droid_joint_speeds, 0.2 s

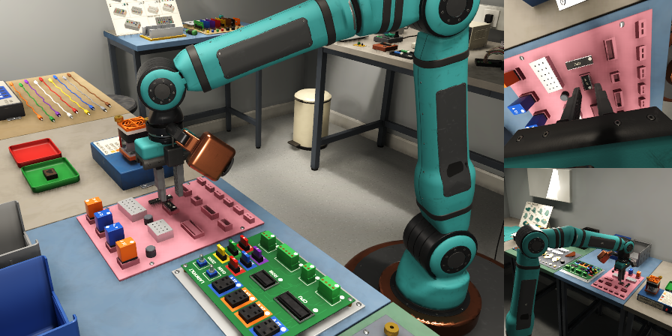R joints 7 7 101 0 72 -109, 712 -79 45, 0 0 -100, -98 -21 0, 26. Camera 838 751 512, -30 -84 -45, -94 34 0

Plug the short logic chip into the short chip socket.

[0.01, 0.02, 0.02, 0.00, -0.04, -0.06, 0.77]
